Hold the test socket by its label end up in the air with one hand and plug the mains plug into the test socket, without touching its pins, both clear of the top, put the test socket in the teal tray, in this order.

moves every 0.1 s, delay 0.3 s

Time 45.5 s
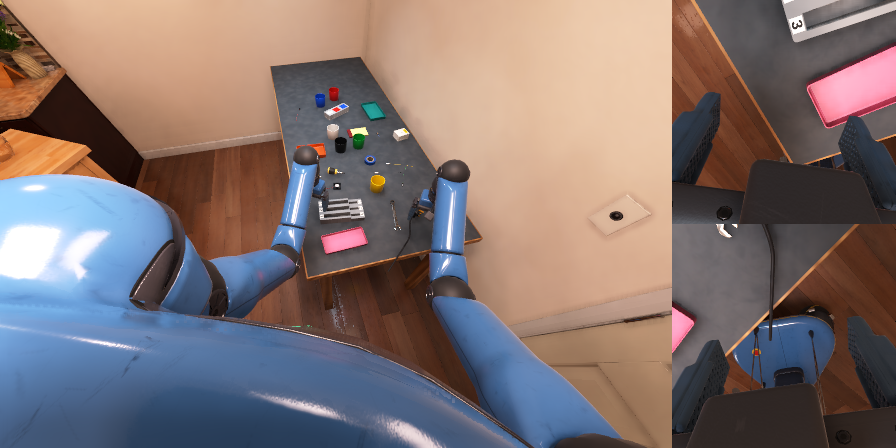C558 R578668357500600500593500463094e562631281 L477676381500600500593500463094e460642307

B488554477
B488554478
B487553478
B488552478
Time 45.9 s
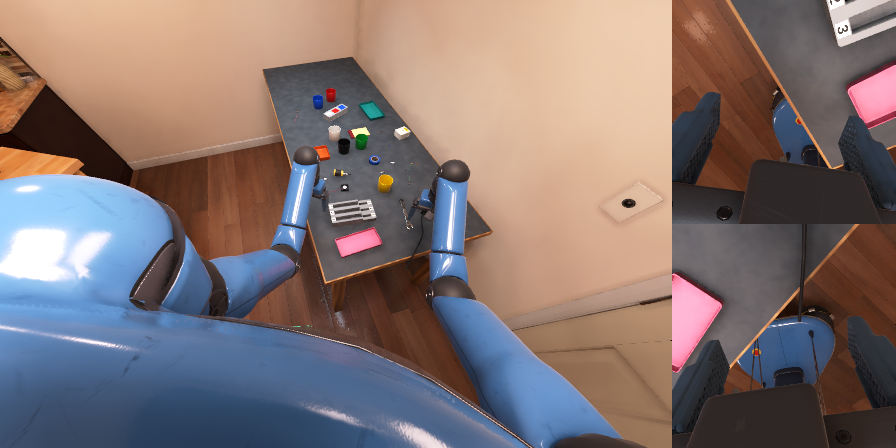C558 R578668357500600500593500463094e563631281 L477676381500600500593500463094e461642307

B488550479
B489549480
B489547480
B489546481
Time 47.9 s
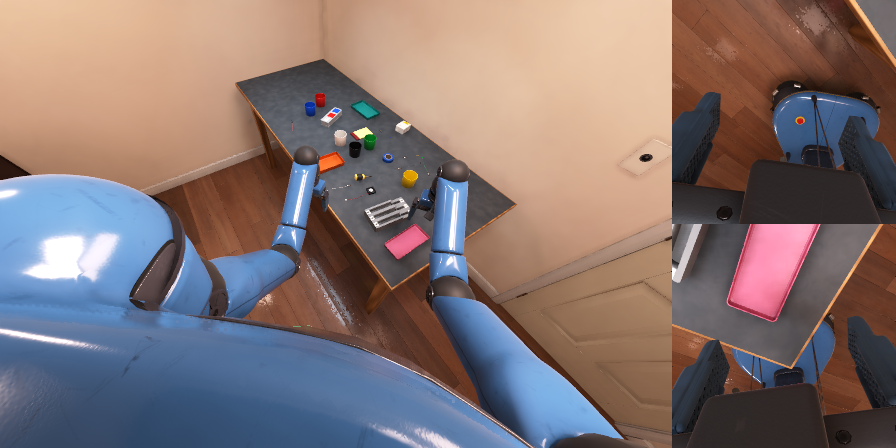C558 R578668357500600500593500463094e565631281 L477677381500600500593500463094e463642306

hold
B501503498
B503507496
B506513493
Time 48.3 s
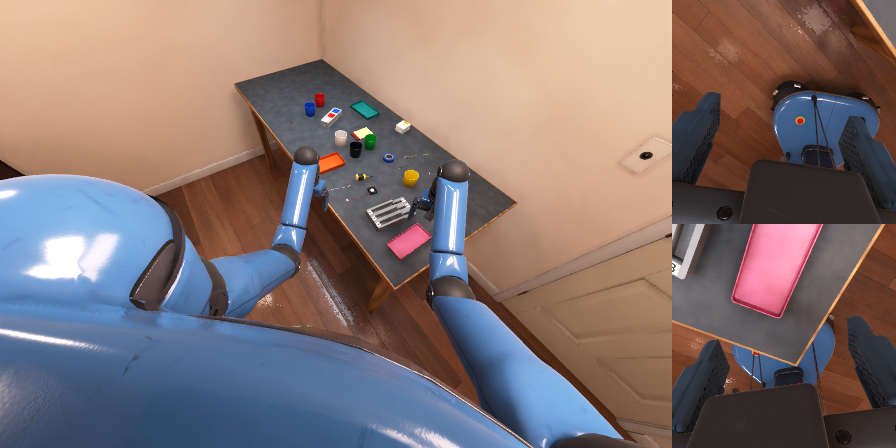C558 R578668356500600500593500463094e565631281 L477677381500600500593500463094e464642306

B509518491
B512524488
B514529485
B516533482
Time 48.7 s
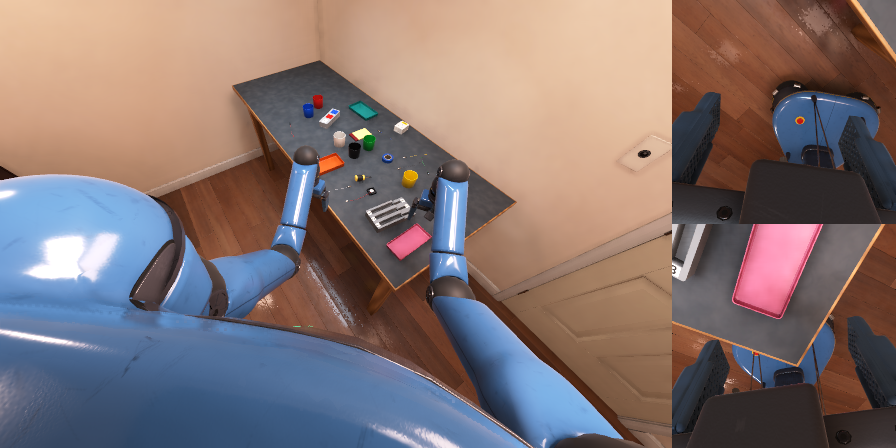C558 R577668357500600500593500463094e564631282 L477676382500600500593500463094e462642307

B518537480
B520542477
B522546475
B525549473
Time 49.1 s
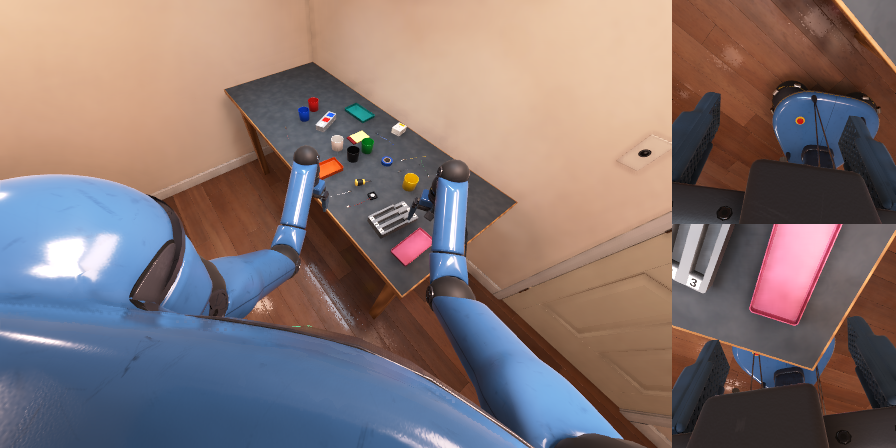C558 R578668357500600500593500463094e565631281 L477677381500600500593500463094e463642306

B527552472
B528556470
B529558468
B530561467
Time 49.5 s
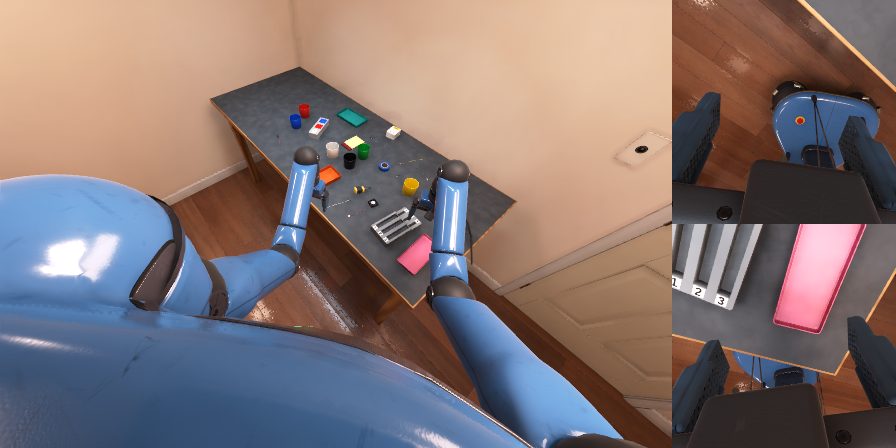C558 R578668357500600500593500463094e565631282 L477676381500600500593500463094e463642307

B531562466
B532563466
B533564465
B533566465
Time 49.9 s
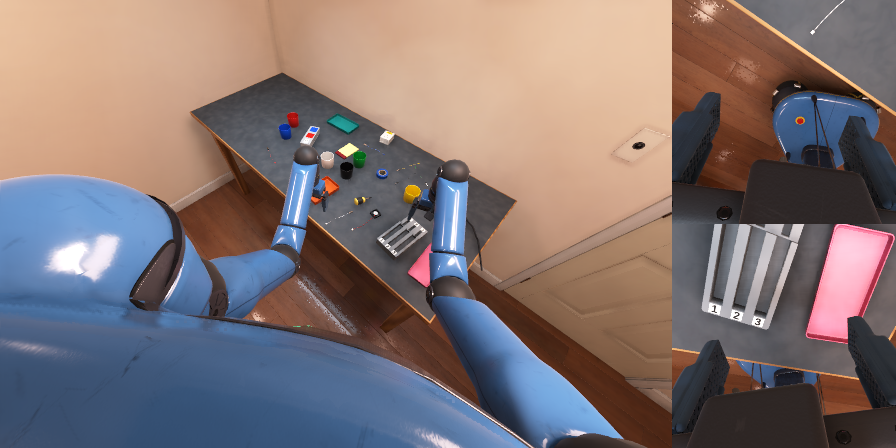C558 R578668357500600500593500463094e565631281 L477676381500600500593500463094e463642306

B533566464
B532565465
B532564465
B532563466
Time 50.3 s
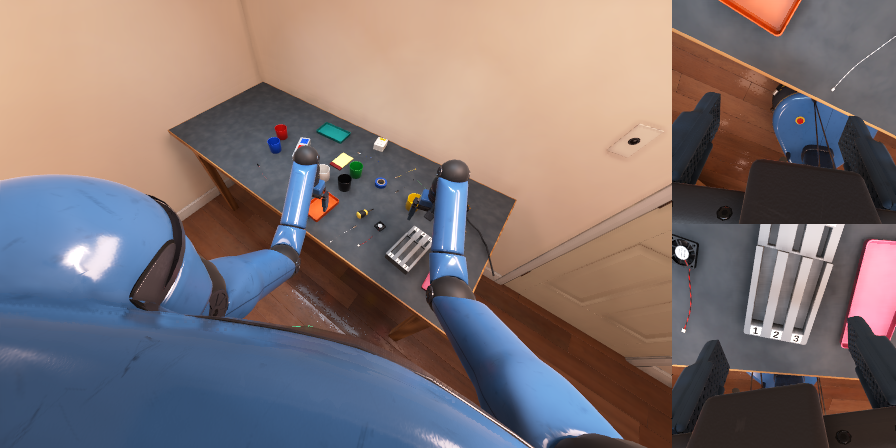C558 R578668357500600500593500463094e563631283 L477676381500600500593500463094e462642310

B531561466
B530559468
B528557469
B527554471
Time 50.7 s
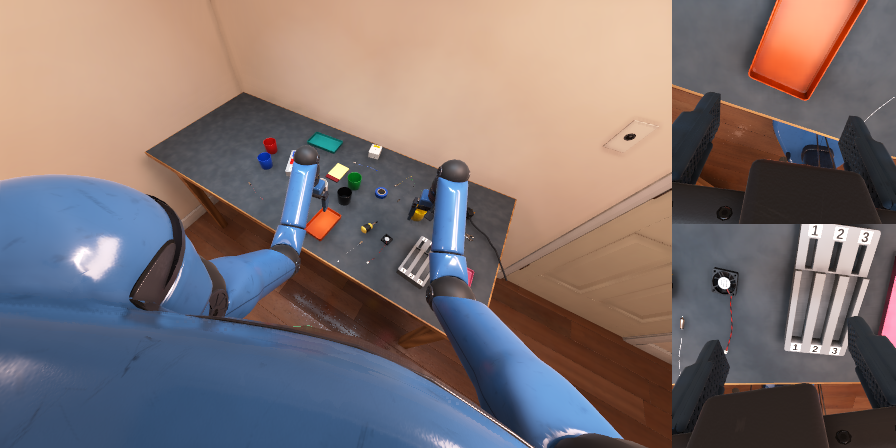C558 R578668357500600500593500463094e564631283 L477676381500600500593500463094e462642309

B525551472
B524547474
B521544476
B519540479
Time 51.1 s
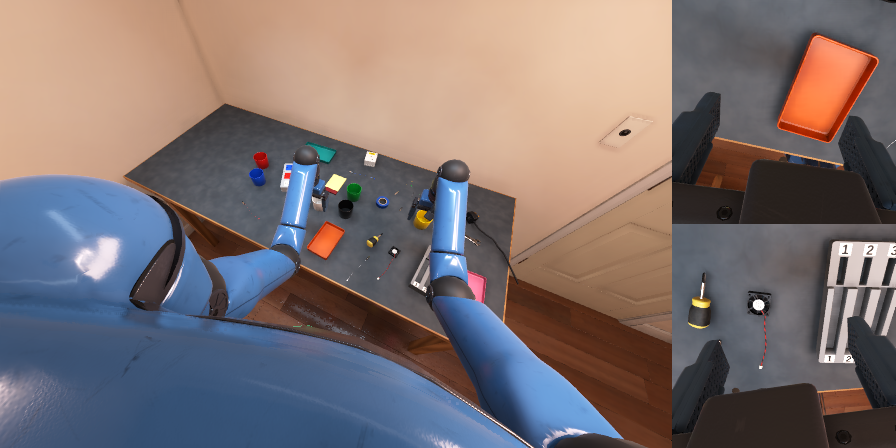C558 R578668356500600500593500463094e565631280 L477677381500600500593500463094e464642306

B517535481
B515530484
B512526486
B510521489
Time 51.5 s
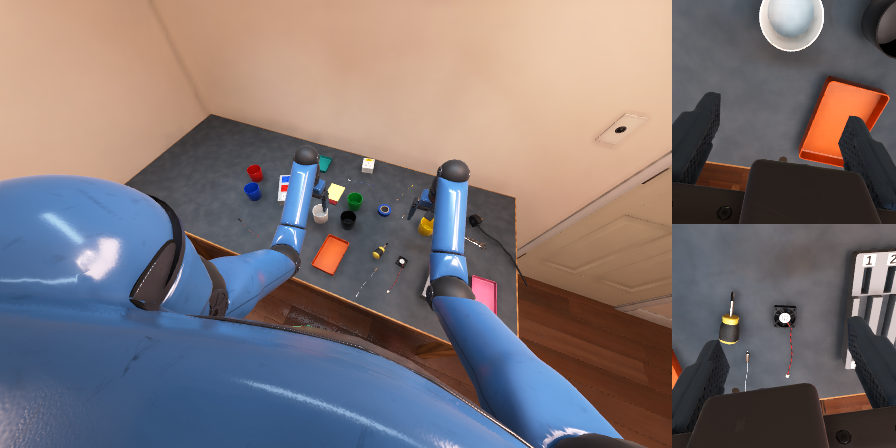C558 R578668356500600500593500463094e565631280 L477677381500600500593500463094e463642306

B507515492
B505510495
hold
hold
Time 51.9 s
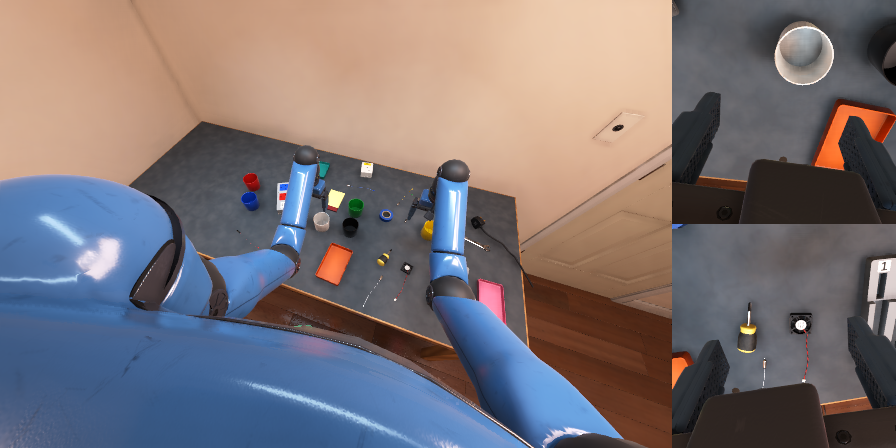C558 R578668356500600500593500463094e565631281 L477677381500600500593500463094e463642306

hold
hold
hold
hold
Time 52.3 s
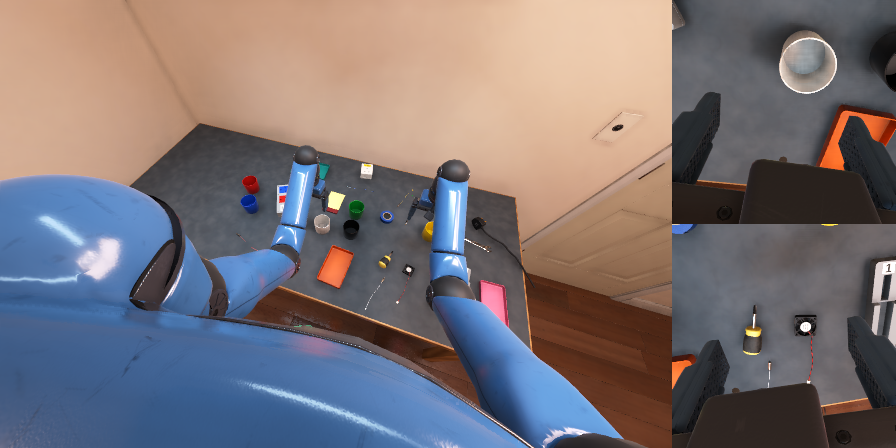C558 R578668356500600500593500463094e565631281 L477677381500600500593500463094e463642306

hold
B502499498
B507497493
B514495486
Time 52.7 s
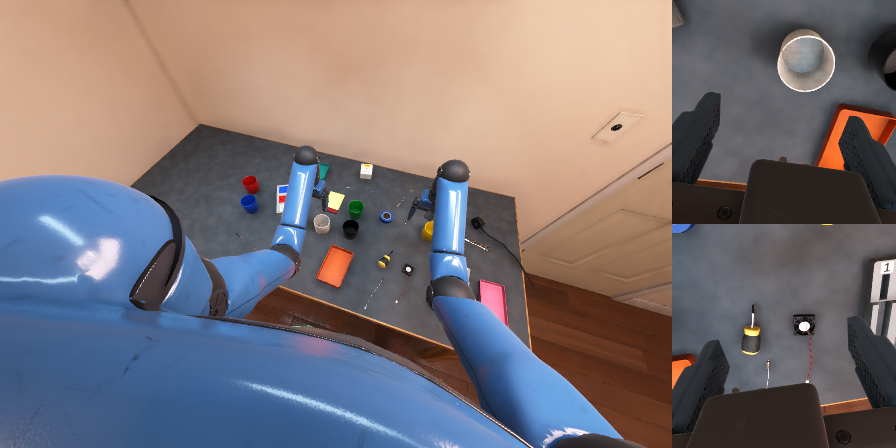C558 R578668357500600500593500463094e565631281 L477676381500600500593500463094e463642306

B520493481
B524491477
B527490474
B528490472
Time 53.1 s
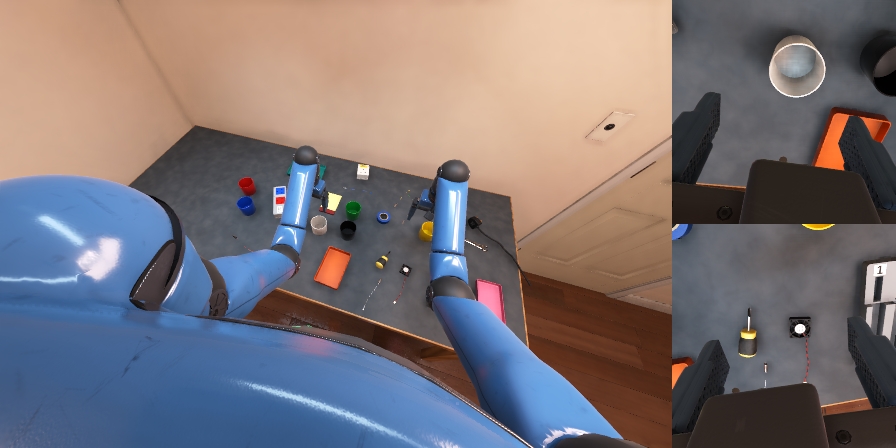C558 R578667357500600500593500463094e568632283 L478676382500600500593500463094e466642309

B527489472
B525490474
B522492478
B518494482
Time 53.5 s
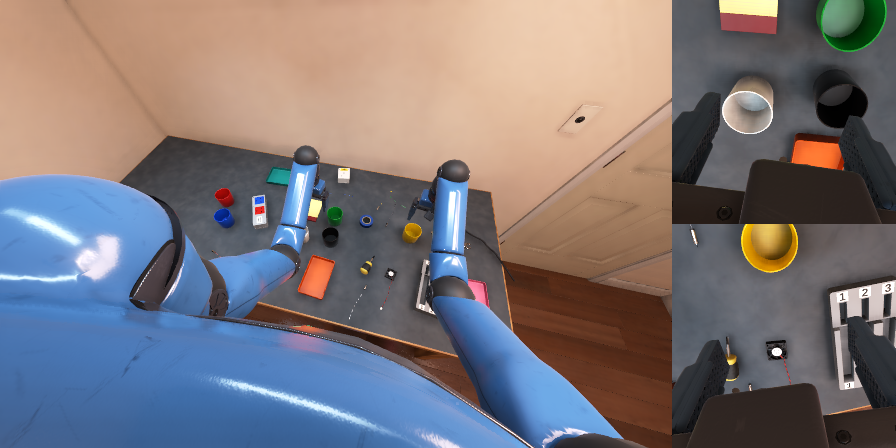C558 R578668356500600500593500463094e566631280 L477677381500600500593500463094e465642307

B512495488
B506498495
hold
hold
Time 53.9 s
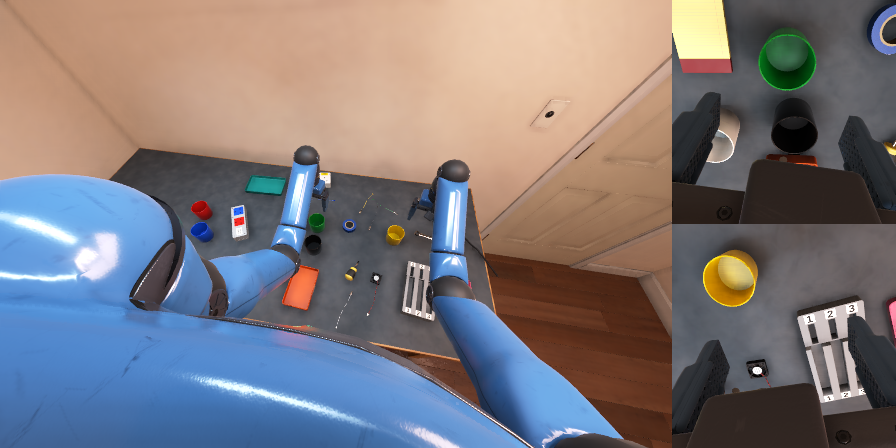C558 R577668356500600500593500463094e565631281 L477677381500600500593500463094e463642306

hold
hold
hold
hold
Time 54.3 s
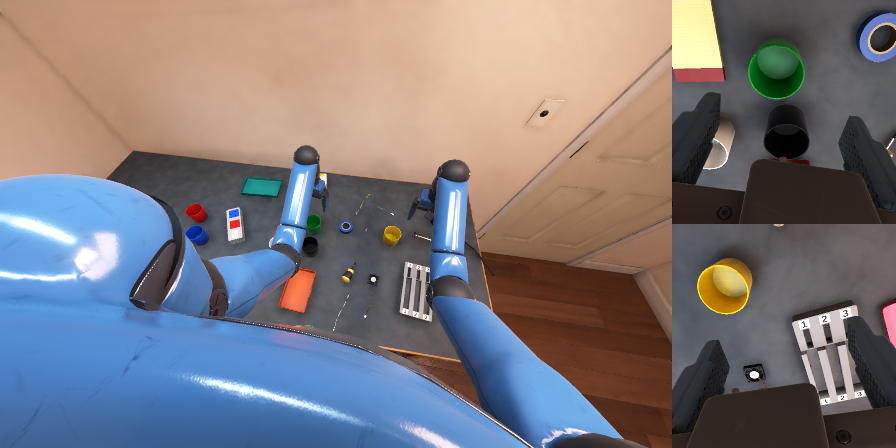C558 R578668357500600500593500463094e565631281 L477676381500600500593500463094e464642306

hold
hold
hold
R504494504502504498500 L500494510504497500500
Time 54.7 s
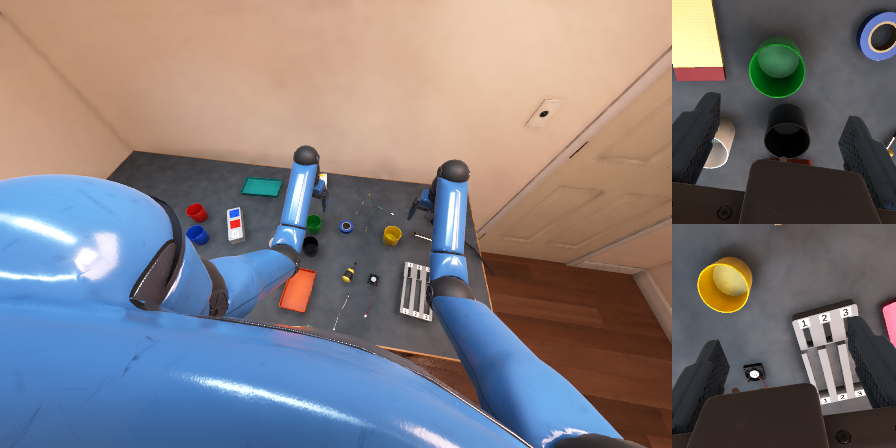C558 R578668356500600500593500463094e565631280 L477677381500600500593500463094e463642306

R510488511505508496500 L502489524508494500500
R516482518508512493500 L503482538512492500500
R520478523510515491500 L504478548515490499500
R521475525510516491500 L504473552516489498500
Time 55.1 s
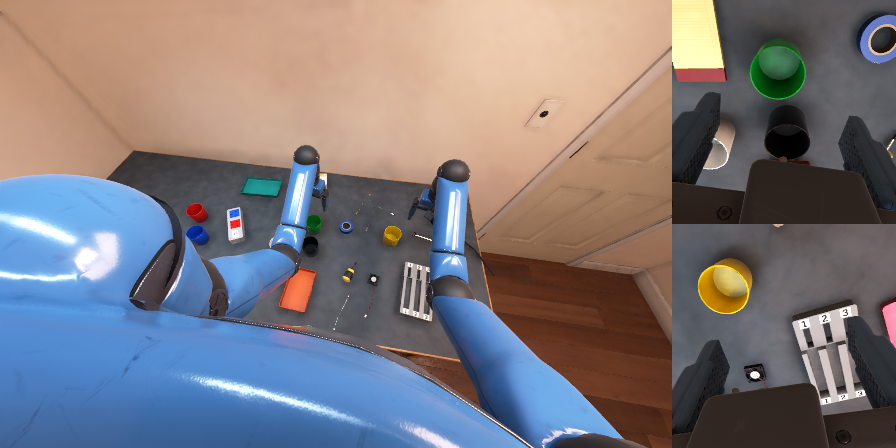C558 R579666358502600502591499459094e566631282 L477675385500600504594501466094e464641309

R520474524510517491500 L503472551517489498500
R520474524511517491500 L502470550517489497500
R521474523511517490500 L503468548517490497500
R522474523511517490500 L503466548518490497500
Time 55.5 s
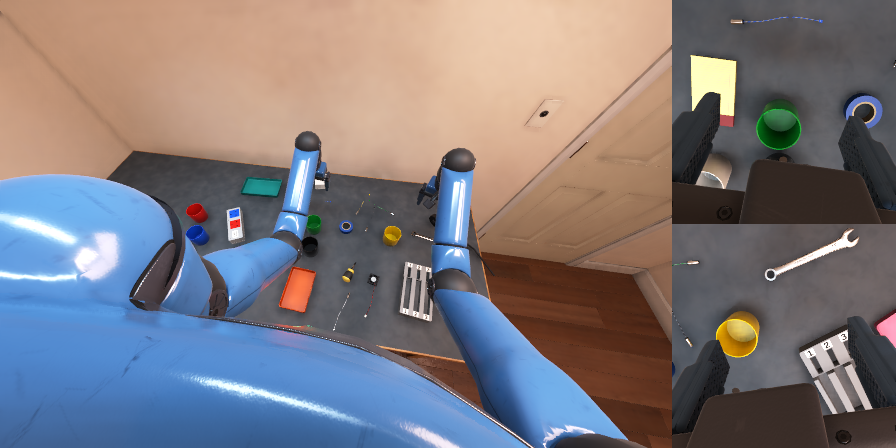C558 R587657368516598514579496439094e565626286 L479665405499597525598506481094e465634317

R521474522511516491500 L503467546517491496500
R517479517509513493500 L502473537514493496500
R512485512506509494500 L501480527510495497500
R506492506503505497500 L501489514
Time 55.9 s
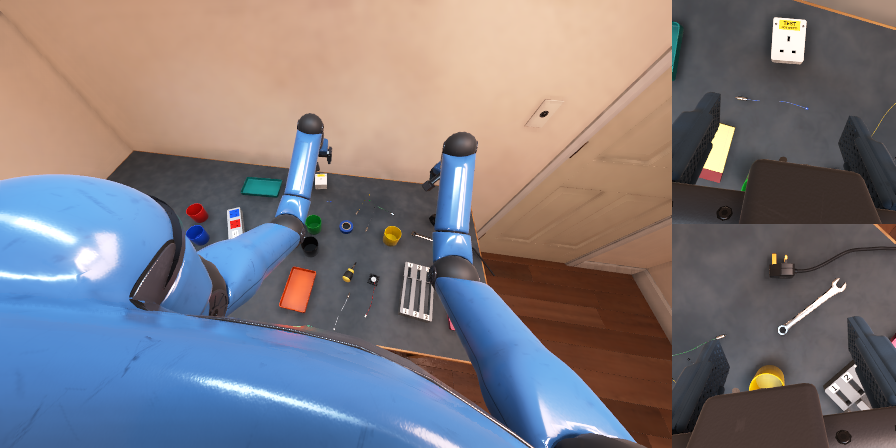C558 R596647377532592522563497422094e566622290 L480653424498589546600504496094e467629323

hold
L500499499501500500500
hold
hold
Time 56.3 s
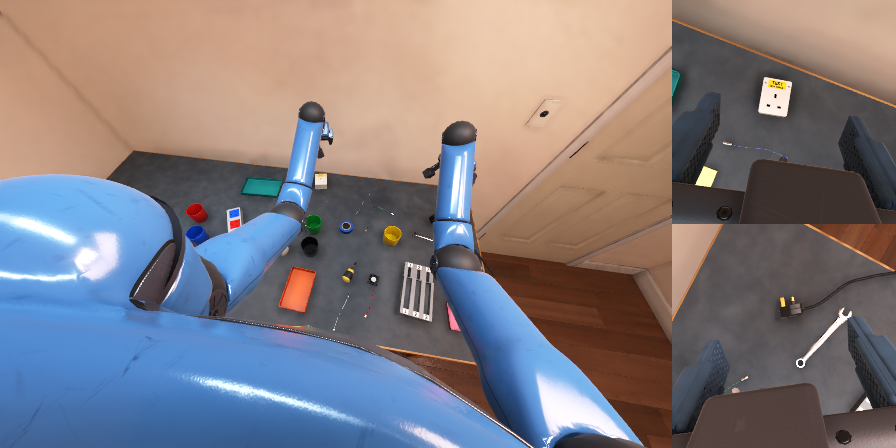C558 R601640383543587525550500414094e565617294 L480644436497582558600500504094e468624328

hold
R500501500 L500501500
R500504500e500504500 L499504500e500505499
R500509500e500510500 L499509499e500511499
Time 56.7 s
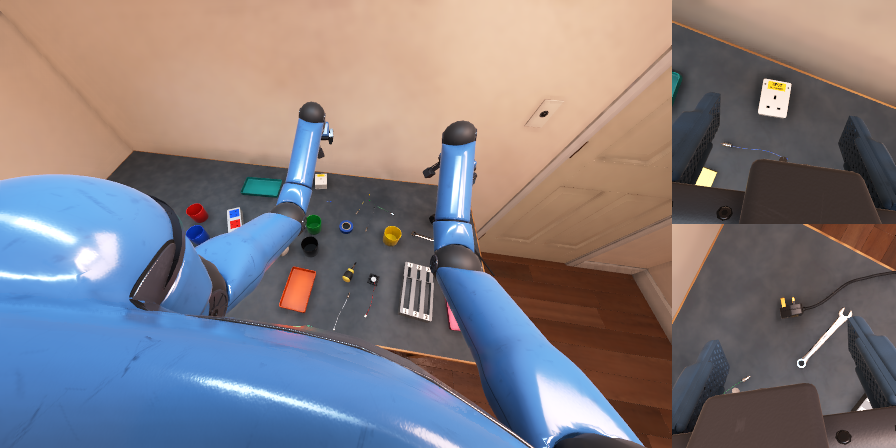C558 R601640383543587525550500413094e565617294 L480644436497581559600500504094e468624328

R500513500e500515500 L500513499e500515500
R500517500e500518500 L500517500e500519500
R500522500e499521500 L500522500e500521499
R500526500e499523499 L500526500e500523498
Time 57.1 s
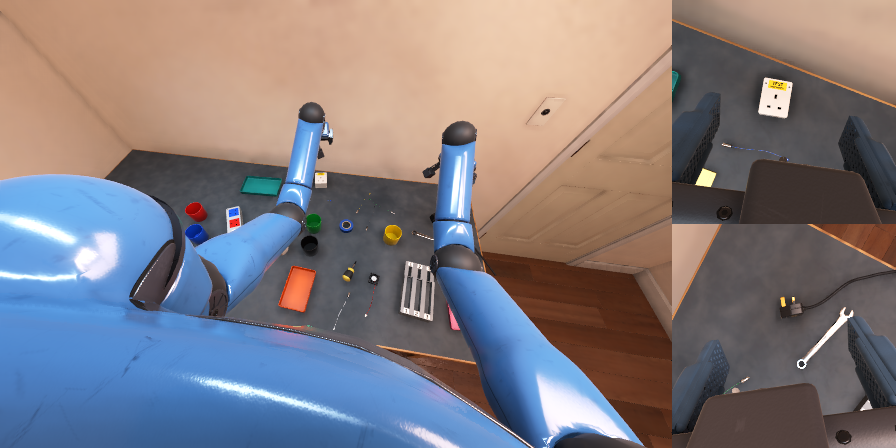C558 R601640383543587525550500414094e565616294 L480644436497581559600500504094e468623328

R500526500e499523499 L500526500e500523498
R500522499e499522499 L500522500e500522499
R500519499e500521500 L500519500e500521500
R500521499e500521500 L500521499e500522499
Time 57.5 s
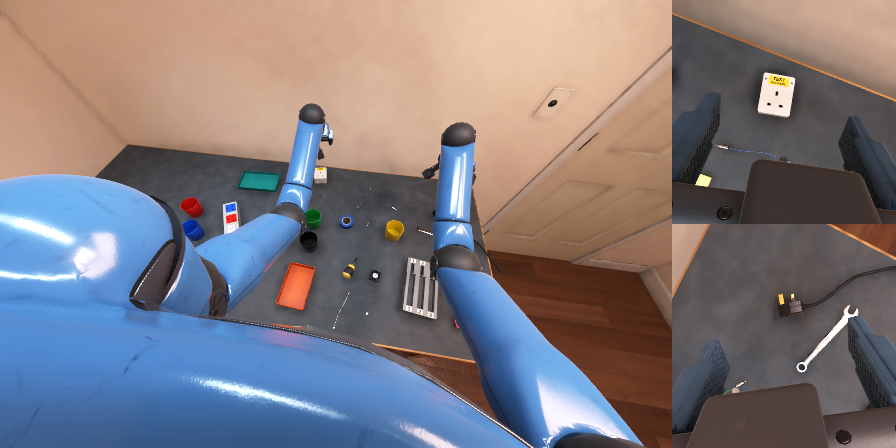C558 R601642383543587525550500413094e565618294 L480646436497581558600500504094e468624327

R500521500e499521500 L500521499e500522499
R500521500e499521500 L500520500e500521500
R500521500e499521500 L500520500e500521500
R500520500e499521500 L500520500e500521500
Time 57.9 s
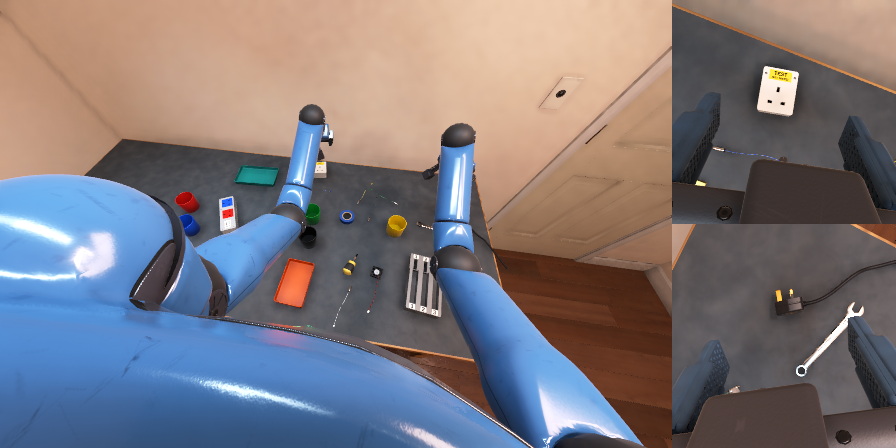C558 R601642383543587525550500413094e565618294 L480646436497581559600500504094e468625327

R499520500e500521500 L500520500e500522500
R499520499e499522500 L500521500e500522500
R500521499e500522500 L500521499e500522499
R500521500e500521500 L500521499e500522499
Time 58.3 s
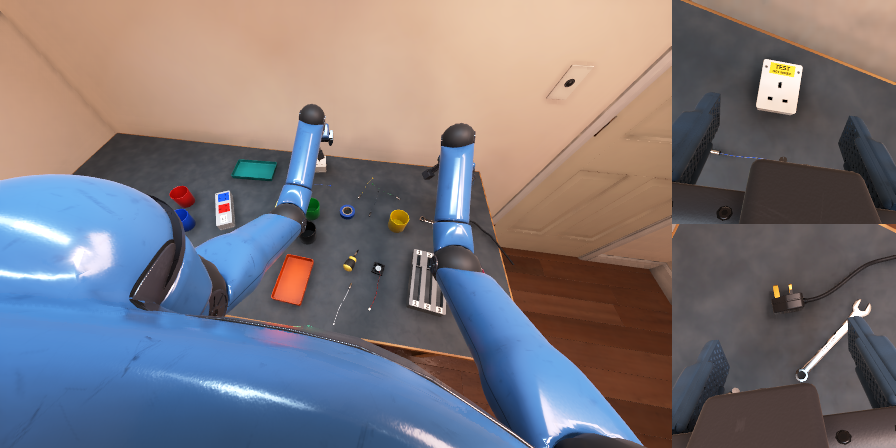C558 R601642383543587525550500413094e565618294 L480646436497581559600500504094e468624327

R500520500e500521500 L500520500e500521500
R500521500e500521500 L500521500e500521500
R500521500e500521500 L500521500e500522499
R500521499e500522500 L500521500e500522499
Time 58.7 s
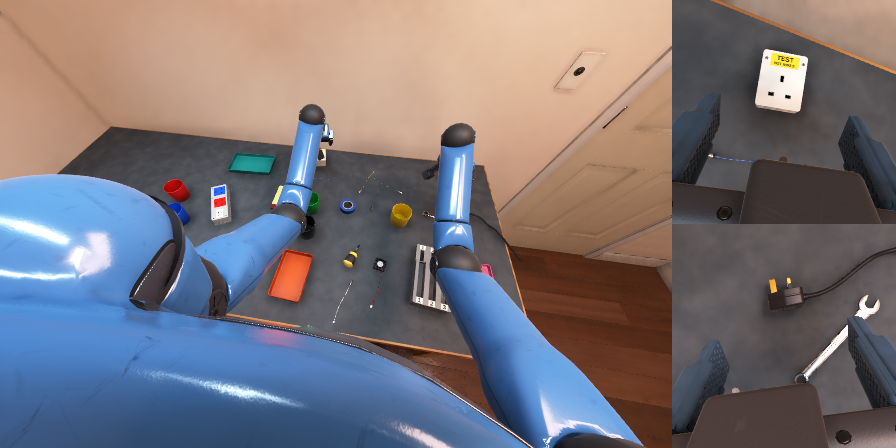C558 R601642383543587525550500414094e565618294 L480646436497581559600500504094e468624327

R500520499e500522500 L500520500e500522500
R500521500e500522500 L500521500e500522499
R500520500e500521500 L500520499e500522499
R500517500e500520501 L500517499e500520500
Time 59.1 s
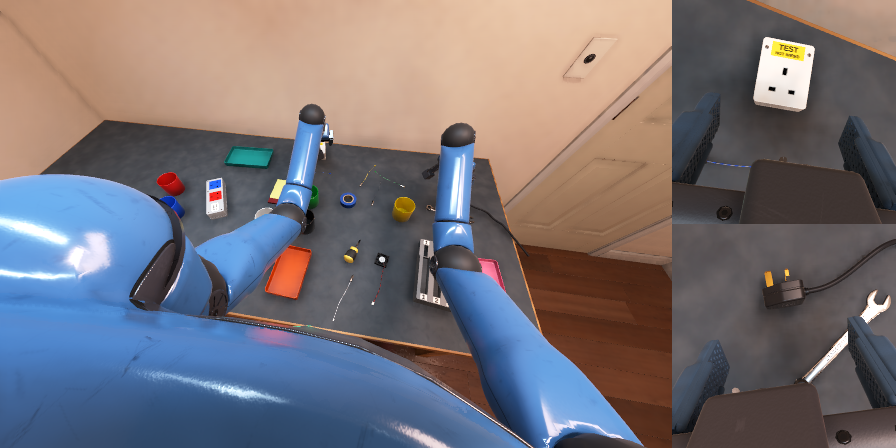C558 R601641383543587525550500414094e565618294 L480646436497581559600500504094e468624328

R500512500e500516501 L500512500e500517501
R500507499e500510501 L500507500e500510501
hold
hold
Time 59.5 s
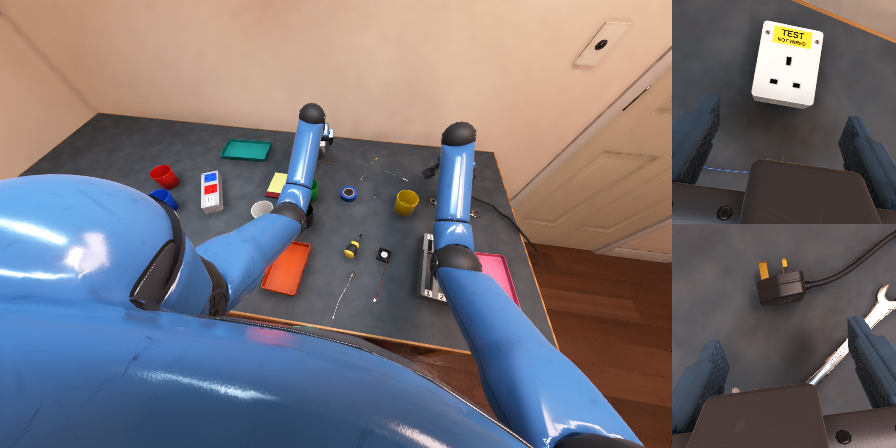C558 R601640383543587525550500414094e565616294 L480645436497581559600500504094e468623328

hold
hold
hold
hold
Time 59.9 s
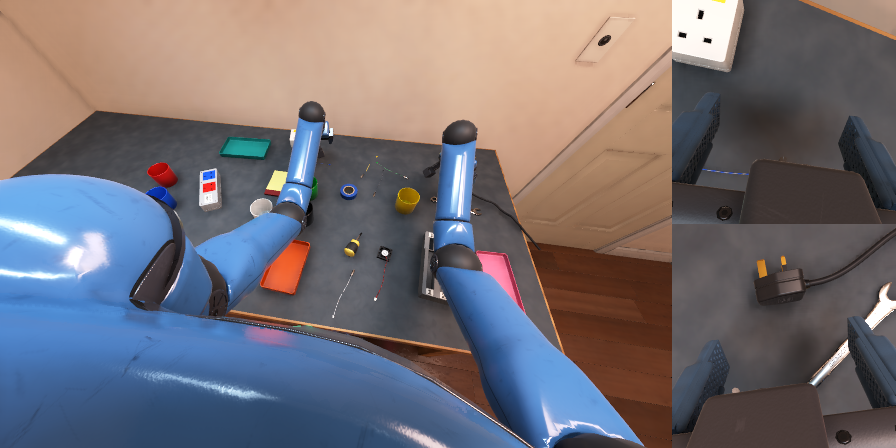C558 R601640383543587525550500413094e565617294 L480644436497581559600500504094e468624328

L491500503
L481499506500501500495
L471499510
L463499512501501499492
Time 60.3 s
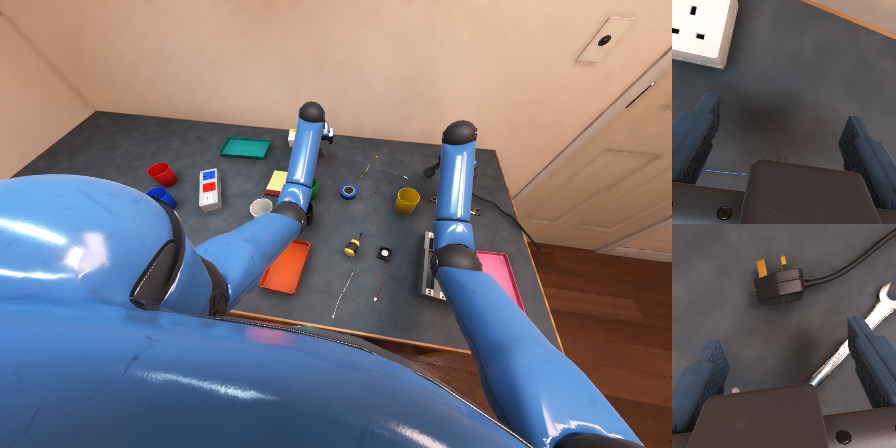C558 R601640383543587525550500413094e565617294 L480644436497581558600500504094e468624328

L461500513501502499500
L464502514500502500482
L475510515
L486518515
